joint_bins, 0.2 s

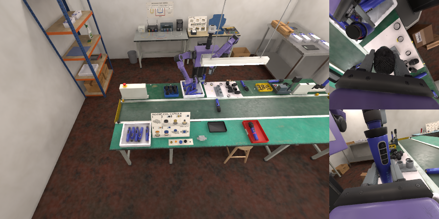R joints 120 43 14 117 72 -74 40, 380 -89 179, -4 100 0, 100 4 0, 36. L joints 156 5 50 110 -5 -72 119, 371 -4 290, 0 1 -100, -64 77 0, 51. Torso joints 723. Base. Camera 1938 -712 1481, -63 3 -77, 7 100 -2

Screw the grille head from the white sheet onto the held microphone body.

128 128 128 128 128 128 128 1 132 114 128 106 149 114 180 112 128 128 128 128
